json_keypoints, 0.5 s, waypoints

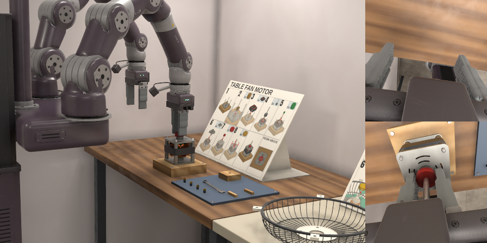R 440 -1 125, 1 0 -100, 0 -100 0, 29. L 421 290 174, 1 0 -100, 0 -100 0, 94. Base. Camera -441 -1586 493, 48 86 -18, 87 -49 2
{"right": {"points": [439.7, -0.4, 245.1, 440.3, 23.8, 125.0, 440.3, -25.6, 125.2]}, "left": {"points": [420.6, 290.6, 293.5, 421.2, 233.4, 173.6, 421.2, 347.4, 173.4]}, "base": [0.0, 0.0, 0.000]}

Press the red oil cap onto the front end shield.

{"right": {"points": [440.2, -0.7, 231.4, 440.2, 8.6, 111.3, 440.2, -11.6, 111.4]}, "left": {"points": [421.5, 290.7, 293.0, 422.0, 233.5, 173.1, 421.9, 347.5, 172.9]}}
